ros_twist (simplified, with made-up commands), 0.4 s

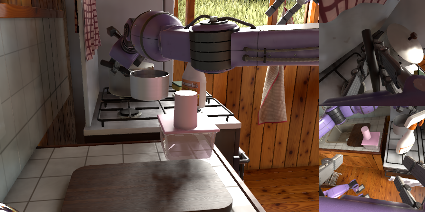R 447 -133 357, 30 70 -64, 69 -63 -36, 128. L 947 115 164, 75 -34 -57, 4 -83 55, 20. Camera 167 878 341, 58 -76 -28, -79 -61 0

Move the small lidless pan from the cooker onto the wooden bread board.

right_twist: {linear: {x: 0.000, y: 0.000, z: 0.000}, angular: {x: 0.00, y: 0.00, z: 0.00}}
right_gripper: {position: 0.128}
left_twist: {linear: {x: -0.003, y: 0.002, z: 0.014}, angular: {x: -0.01, y: 0.00, z: 0.00}}
left_gripper: {position: 0.000}
